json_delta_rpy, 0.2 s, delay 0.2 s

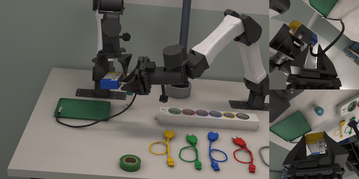R 192 -246 151, 20 15 -97, 22 96 19, 59. L 293 -216 153, -22 -96 -19, 91 -13 -40, 28. Camera 1625 -232 762, -91 3 -42, 0 100 8

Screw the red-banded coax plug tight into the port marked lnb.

{"right": {"grip": 0.66}, "left": {"position": {"x": -2.0, "y": 0.1, "z": 0.1}, "rotation": {"roll": 6.9, "pitch": 22.5, "yaw": 6.2}}}
